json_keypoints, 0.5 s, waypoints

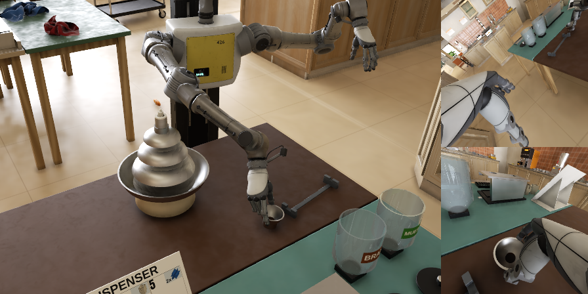R 884 -59 51, 24 28 -93, 77 -64 0, 43, tips 12 11 134, 17 93 136, 7 47 78, -11 43 69. L 386 576 292, 0 0 -100, -100 0 0, 104, tips 9 10 133, 25 -112 135, 7 -113 135, -11 -113 131. Base. Camera 1855 -613 1022, -78 30 -55, 35 94 2
{"right": {"points": [855.2, -93.4, 162.0, 860.0, -39.1, 50.6, 908.4, -79.6, 50.8], "thumb": [12.1, 10.9, 134.2], "index": [16.6, 93.1, 136.0], "middle": [6.9, 47.4, 77.6], "ring": [-10.9, 43.3, 69.0]}, "left": {"points": [386.1, 576.2, 412.4, 324.0, 576.0, 292.5, 447.7, 576.0, 292.3], "thumb": [8.8, 9.9, 133.1], "index": [24.9, -112.5, 134.8], "middle": [6.5, -112.5, 135.3], "ring": [-11.3, -113.2, 131.3]}, "base": [0.0, 0.0, 0.000]}

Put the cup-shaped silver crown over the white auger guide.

{"right": {"points": [855.0, -93.0, 195.0, 866.7, -44.5, 83.6, 901.3, -73.5, 83.7], "thumb": [12.4, 30.2, 132.1], "index": [17.7, 74.1, 133.9], "middle": [6.9, 47.4, 71.8], "ring": [-10.9, 44.3, 63.2]}, "left": {"points": [386.1, 576.1, 412.4, 324.1, 576.0, 292.4, 447.8, 576.0, 292.3]}, "base": [-0.1, 0.0, 0.000]}
